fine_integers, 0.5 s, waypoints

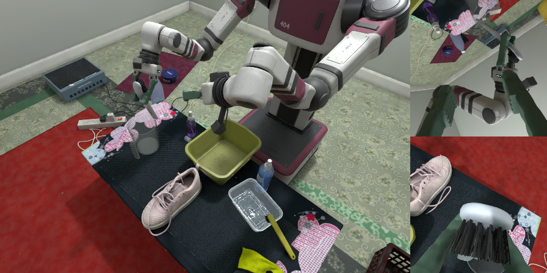R 579 -276 326, 58 17 -80, 27 -96 -1, 19. L 532 -44 448, -14 -80 -58, 91 -33 24, 56. Camera 893 315 864, -48 -45 -76, -68 73 0
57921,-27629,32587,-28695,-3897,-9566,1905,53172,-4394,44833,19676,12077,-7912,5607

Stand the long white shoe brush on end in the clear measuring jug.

59264,-35365,32356,-30611,3590,-8667,41,53171,-4384,44823,19675,12077,-7916,5607
